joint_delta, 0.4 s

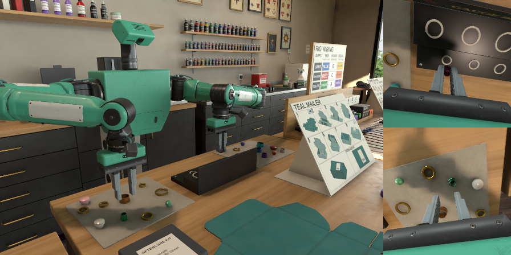R joints 100 52 -103 100 -84 84 -134, 595 -298 931, -1 1 -100, 2 -100 -1, 29. L joints 82 37 -78 113 87 -99 75, 519 129 938, 0 0 -100, 2 -100 0, 13. Torso joints 573. Base. Camera 1181 -541 1250, -76 61 -24, 63 78 -2

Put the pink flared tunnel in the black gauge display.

R479504495473483481470499 L500500500500500500500494 B500500500
